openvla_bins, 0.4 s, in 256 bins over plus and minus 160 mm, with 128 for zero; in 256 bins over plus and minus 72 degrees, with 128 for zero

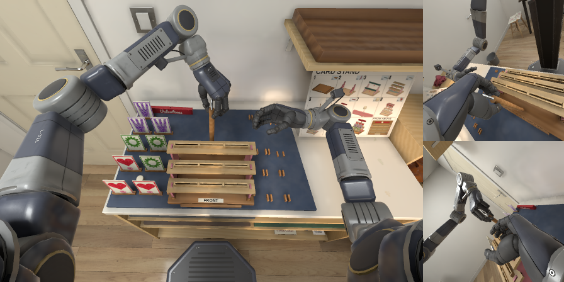R 154 -46 533, -78 51 -36, -63 -63 46, 36, tips 15 21 125, 21 73 126, 4 72 126, -13 73 121, -27 74 109. L 3 -92 560, 0 58 82, -77 -52 36, 14, tips 16 -31 125, 25 -60 126, 6 -61 125, -10 -42 56, -22 -41 51. Base. Head 0 54. Camera 682, 0 -58 -82

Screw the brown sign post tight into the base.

126 128 127 128 128 128 95 128 128 128 128 128 128 128 128 128 128 128 128 128 128 128 126 128 128 128 81 62 74 127 133 127 127 122 128 128 125 128 128 129 132 128 129 132 128 128 128 128 128
